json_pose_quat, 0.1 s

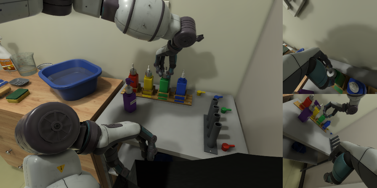R 377 -19 911, 0 -39 -92, 95 -29 12, 50, tips 22 23 154, 30 93 155, 6 93 154. L 859 72 938, 0 0 -100, -50 -86 0, 27, tips 21 -31 153, 30 -84 154, 6 -72 155. Base. Camera 163 -145 1306, 74 37 -57, 44 -90 -2
{"right": {"position": [0.377, -0.019, 0.911], "rotation": [0.161, 0.796, 0.573, -0.115], "gripper": 0.050, "thumb": [0.022, 0.023, 0.154], "index": [0.030, 0.093, 0.155], "middle": [0.006, 0.093, 0.154]}, "left": {"position": [0.859, 0.072, 0.938], "rotation": [0.002, 0.966, -0.260, 0.002], "gripper": 0.027, "thumb": [0.021, -0.031, 0.153], "index": [0.030, -0.084, 0.154], "middle": [0.006, -0.072, 0.155]}, "base": [0.000, 0.000, 0.000]}

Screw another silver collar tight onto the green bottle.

{"right": {"index": [0.030, 0.092, 0.155], "middle": [0.006, 0.094, 0.154]}, "left": {"position": [0.860, 0.071, 0.938], "rotation": [0.006, 0.924, -0.383, 0.002], "gripper": 0.024, "middle": [0.006, -0.066, 0.154]}}
